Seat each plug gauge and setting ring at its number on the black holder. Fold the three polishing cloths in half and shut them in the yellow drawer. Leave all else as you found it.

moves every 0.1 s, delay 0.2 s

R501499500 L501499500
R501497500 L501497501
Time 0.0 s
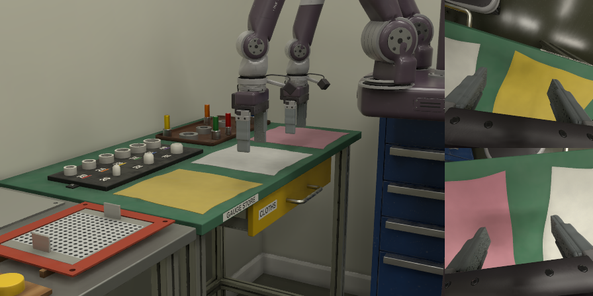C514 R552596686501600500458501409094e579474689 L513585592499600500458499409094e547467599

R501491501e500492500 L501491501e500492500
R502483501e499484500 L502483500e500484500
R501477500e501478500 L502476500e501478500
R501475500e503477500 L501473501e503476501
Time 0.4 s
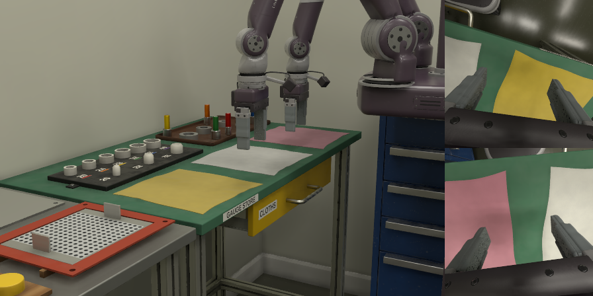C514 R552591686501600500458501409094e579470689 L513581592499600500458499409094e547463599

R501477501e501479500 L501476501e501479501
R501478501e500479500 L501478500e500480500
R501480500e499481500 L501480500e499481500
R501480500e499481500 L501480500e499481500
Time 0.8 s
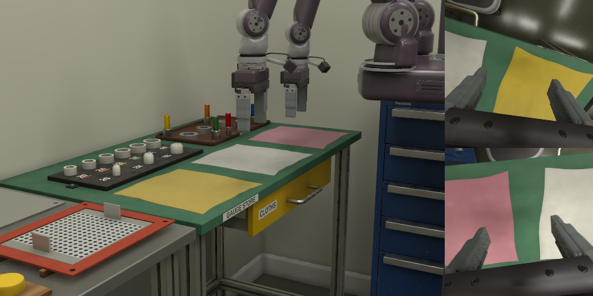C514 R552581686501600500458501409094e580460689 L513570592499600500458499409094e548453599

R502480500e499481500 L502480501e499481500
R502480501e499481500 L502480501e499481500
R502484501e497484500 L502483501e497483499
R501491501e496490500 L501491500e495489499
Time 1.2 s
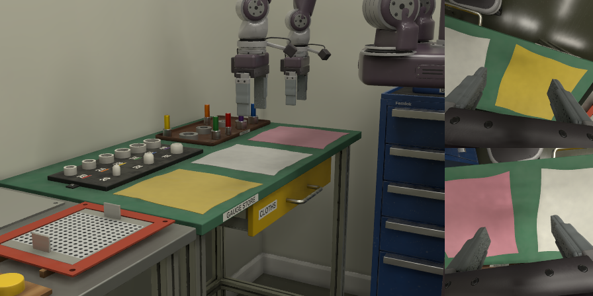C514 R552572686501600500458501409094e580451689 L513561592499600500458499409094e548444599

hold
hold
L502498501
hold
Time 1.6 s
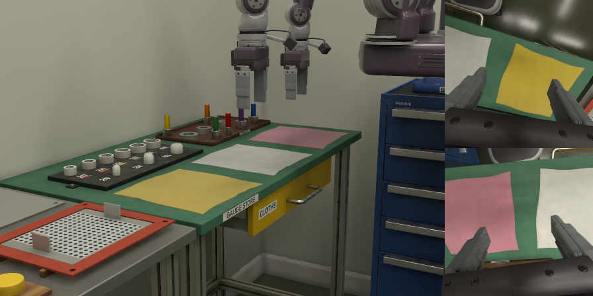C514 R551571686501600500458501409094e579449689 L513560591500600500458499409094e546442599

R502499500
B504502500
B513506500
B525512500
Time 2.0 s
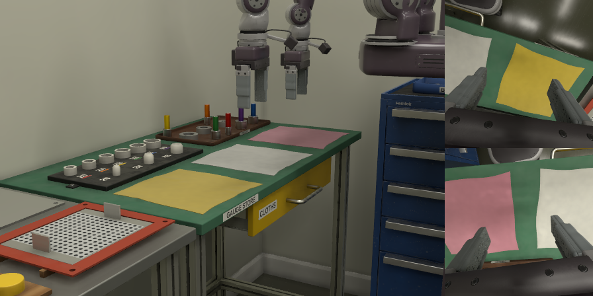C514 R552570686501600500458501409094e578449689 L513559592499600500458499409094e546442599

B537517500
B546521501
B552524501
B554525500
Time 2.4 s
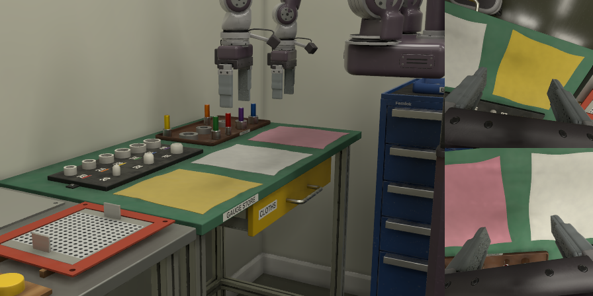C514 R535570686501600500458500409094e561449689 L497559591499600500458499409094e529442599

B553525500
B548523500
B541519500
B532515500
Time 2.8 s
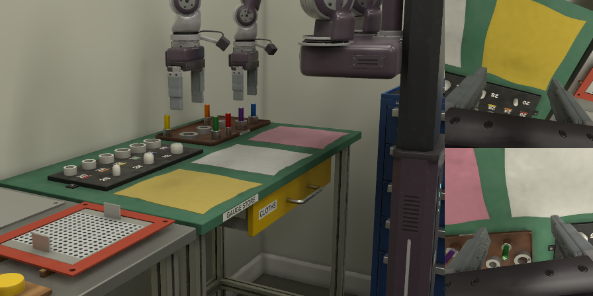C514 R506571685501600500458501409094e537449688 L467560591500600500458500409094e504441598

B519509501
B508503500
hold
hold
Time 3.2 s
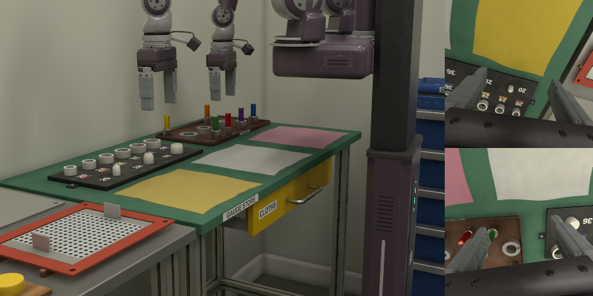C514 R498571685501600500459501409094e526448688 L459560591500600500458500409094e494441598

hold
hold
hold
hold
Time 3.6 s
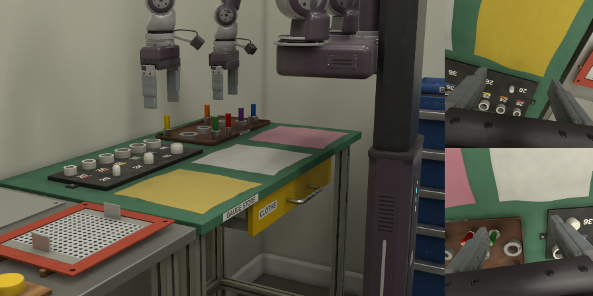C514 R499571686501600500459501409094e526449688 L461559591499600500458499409094e494442598

hold
hold
hold
R501500502 L501499502
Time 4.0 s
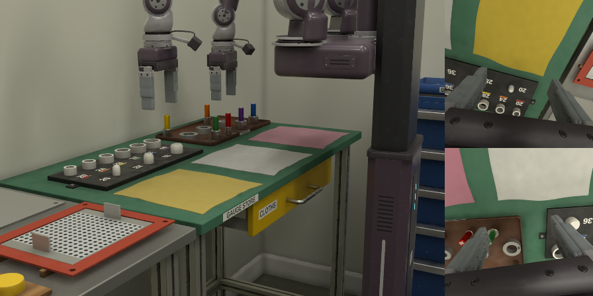C514 R499571686501600500458501409094e526449688 L460560591499600500458499409094e494441598

R501500503 L502500505
R503499506 L504500509
R504499509500500500496 L506500513500500500496
R505500512 L507500517
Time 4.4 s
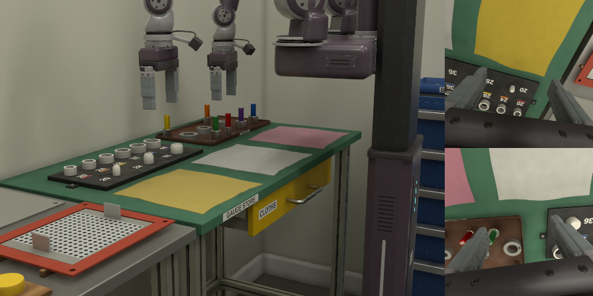C514 R499571687501600500459501409094e526449689 L461560593500600500458499409094e494441600

R506501514500501500497 L507500521500501500497
R506500516 L508501524
R506500519500501500497 L510502527500501500497
R507501521 L511502530
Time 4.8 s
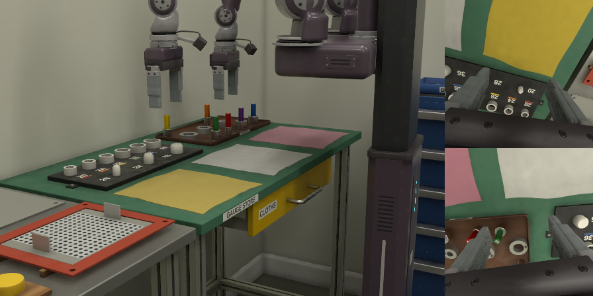C514 R501571693501600500458500409087e526449693 L463561602500600499458499409087e494441605

R508501522500501501496 L511502533500501500496
R508500523 L512502535
R508501524501501500496 L512502536501501500496
R509501525 L512502537
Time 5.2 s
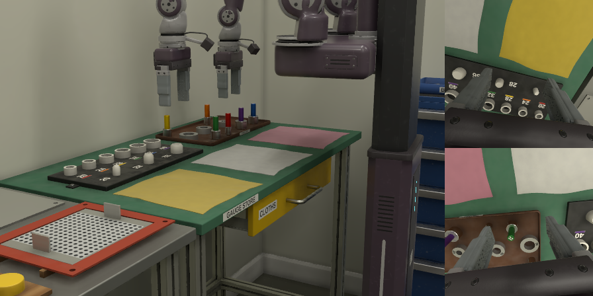C514 R504572702500600499457500410080e527448700 L468562616500600499457499410080e495441614

R509501525501501500496 L512503537501501500496
R508501525 L513503538
R508501525500501500496 L513503538501501500496
R508501525 L513503538
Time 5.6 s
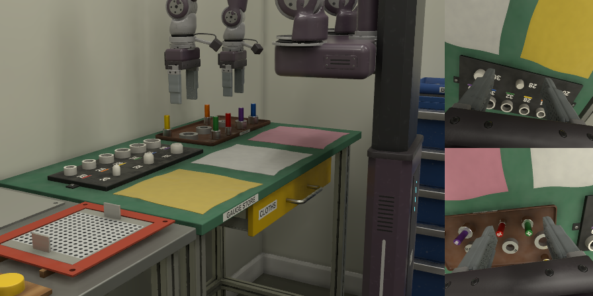C514 R507572713501600500455500410072e529449707 L473564632499600499455499411072e497442625

R508501525501501500496 L512503538500501500496
R508501525 L512503538
R508501525500501500496 L512503538501501500496
R509501525 L512503538
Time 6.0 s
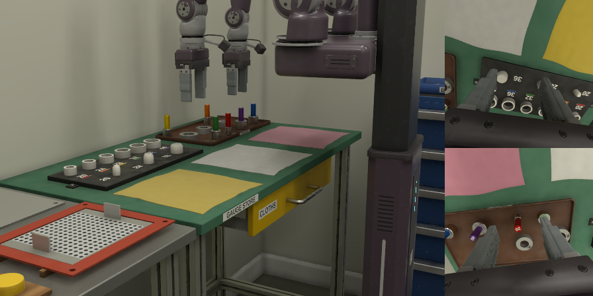C514 R511573725501600500454500411060e531449715 L479565651499600499454498411060e500443636

R509500524501501500496 L512503537501500499496
R508500524 L512503537501501499500
R508501524501501500496 L511503538501501500496
R508501524 L511503538501501500500
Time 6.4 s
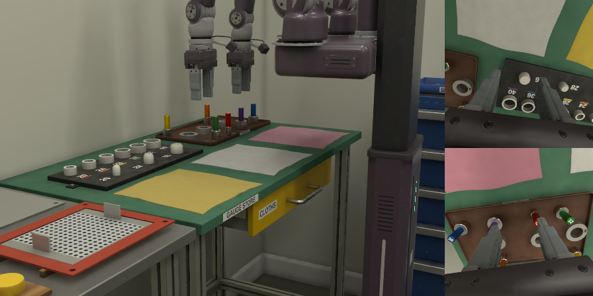C514 R514574736500600500453500412052e533450723 L484567668500600499453499412052e504446646

R508501524500501500496 L512503538501501500496
R508500524 L512503538
R508500525 L512503538
R508501524501501500500 L512503537501501499500
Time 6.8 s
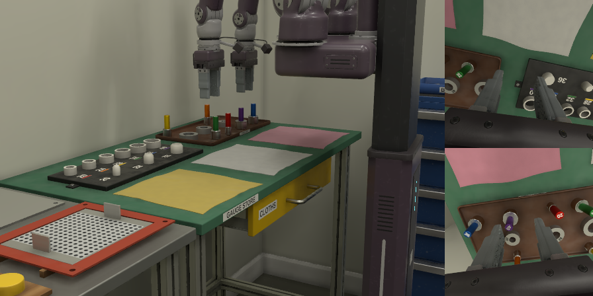C514 R518575747500600499452499412048e537452731 L489569685499600499452499412048e509451656

R508501524 L511503537
R508500524501501500500 L511503537501501500500
R508500523501501500497 L511503537501501500497
R507501523 L511503536501501500500
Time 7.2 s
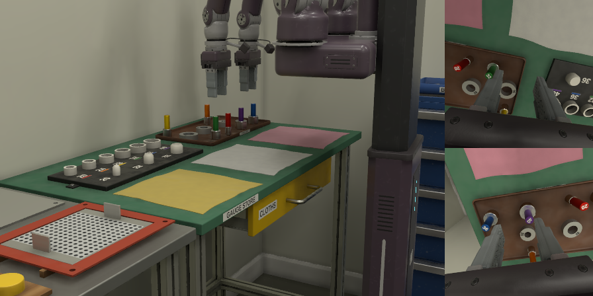C514 R521575757500600499451499413048e540454737 L494570700500600499451499413048e513456665

R507503522 L511503536501501500500
R507505521500501500500 L510505534
R507507519 L509508531501501500500
R506509516501501500500 L508512527
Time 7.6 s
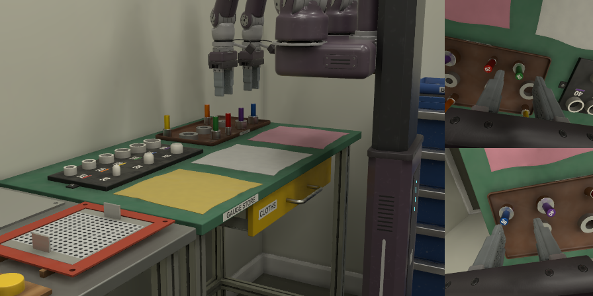C514 R524577767500600499450499413045e543457743 L498572716500600499450499413045e517464673

R504511512 L507515522
R503512507 L505517515
R502511504 L503518509501501500500
R501510501500501500500 L502516505
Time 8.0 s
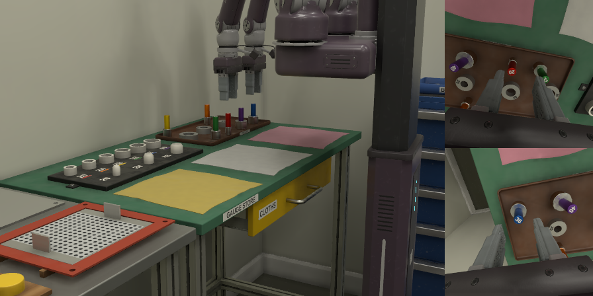C514 R526583774500600500449500414045e544462748 L502580726500600499449499414045e519474678

R501508500 L501513502
R501505499 L501509499
R501503499 L500505499
L500502498
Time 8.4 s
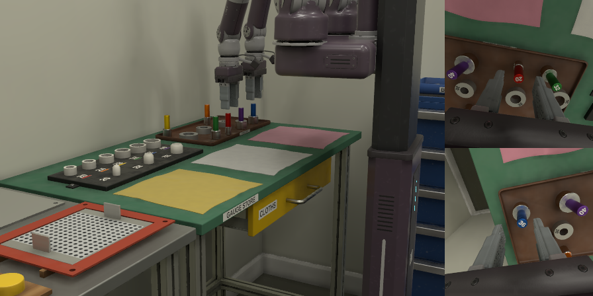C514 R526587774500600499448499414045e543465750 L502585728500600500449499414045e519480680

hold
hold
hold
hold
R500499498
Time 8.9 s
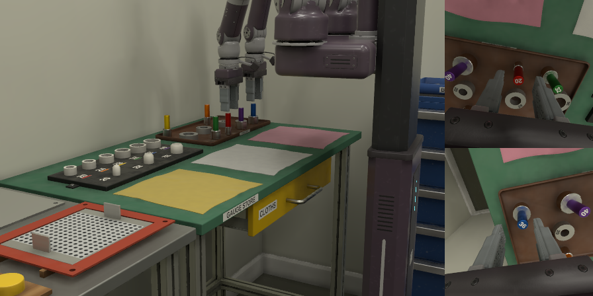C514 R526587774500600500448499414045e543466750 L502586728500600500449500414045e518480680

R500498497 L501498498
hold
R501498498
hold
hold
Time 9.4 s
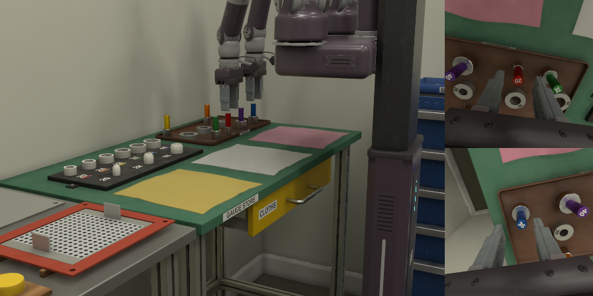C514 R526587774500600500448499414045e543465750 L502586727500600500449500414045e519480680

R500502498 L500502499
R500506497 L499506499
R499510497 L498510500
R499512497501500500500 L497512501
R499514497 L498514500
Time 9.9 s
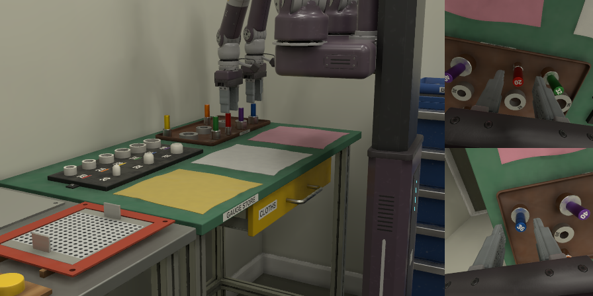C514 R526590773500600499449499414045e542468750 L501588728500600500449499414045e518483681

R500514498 L500514499
R500514499 L501514499501500500500
R500513499 L501514499
R501511498 L500511499
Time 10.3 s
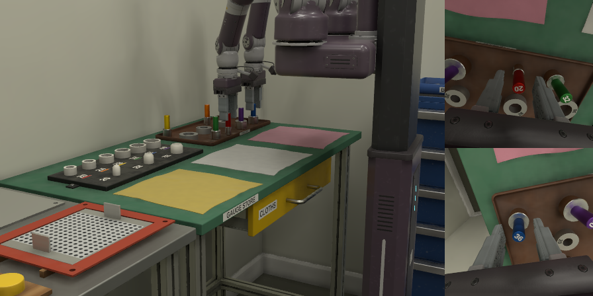C514 R525596773500600500449500414045e540474752 L501595728500600500449500414045e517488682

R501507499 L501507499
R501503499 L501503499
hold
hold
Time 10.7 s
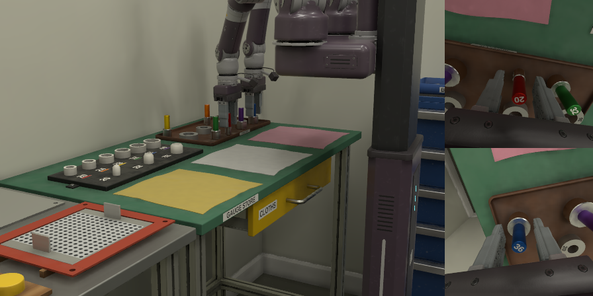C514 R525600773500600500449500414045e540477753 L501599728500600500449500414045e517492682

R500499499500500500460 L500499498500500499460
R500499499500500500460 L500499498500500499460
R500499499501500500469 L500499499500500500475
hold
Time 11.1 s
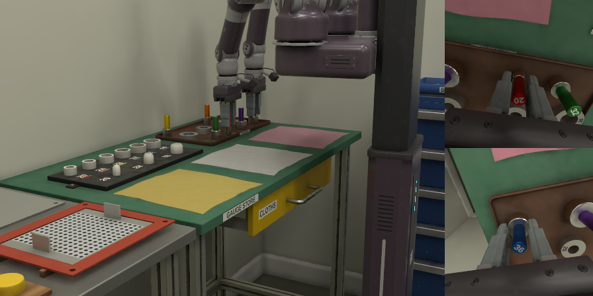C514 R525600773500600500448500414017e540477753 L501599728501600500449500414017e517492682

R501499499500500500500
hold
hold
hold
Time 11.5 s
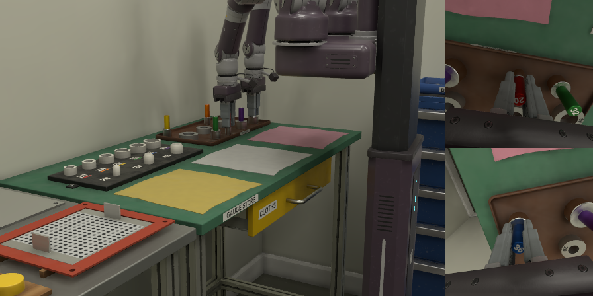C514 R525600773500600500448500414018e540477753 L501599728501600500449500414017e517492682

R500490498 L501490499
R500480498 L501480499
R500471499 L501472498
R501466498 L501467497
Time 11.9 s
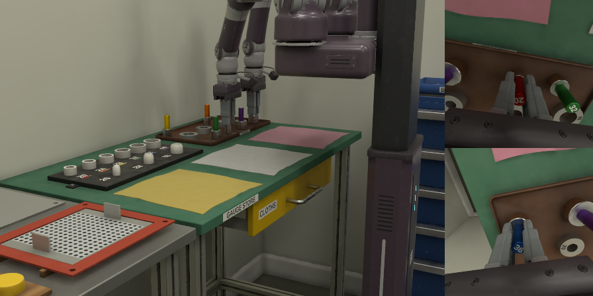C514 R525595773500600500448500414018e540474752 L501594728500600500449500414017e517489682

R501464498 L501465498
R500465499 L501466499
R500470499 L500471499
R500477499 L500478499
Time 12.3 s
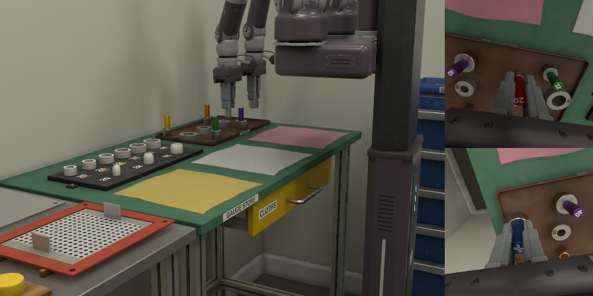C514 R525582773500600501448501414018e543461747 L501581728500600500449500414017e518477679

R500487499 L500488499
hold
hold
hold
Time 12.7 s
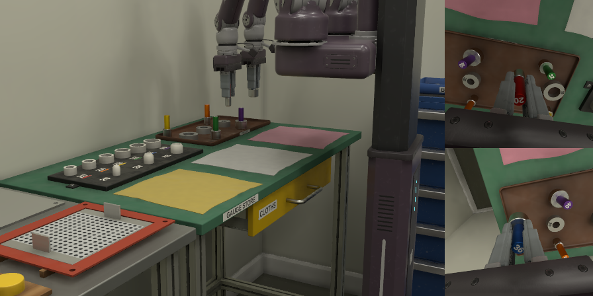C514 R525576773500600500448500414018e545457745 L501575728500600500449500414017e518473678

L501498498 B500501500
B503507500
B508517500
B513529499
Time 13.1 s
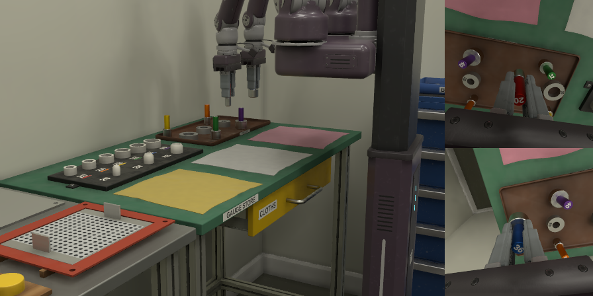C514 R525576773500600500448500414018e544457744 L501575728500600500449500414017e518473677

B518540499
B521548500
B524554500
B525556499
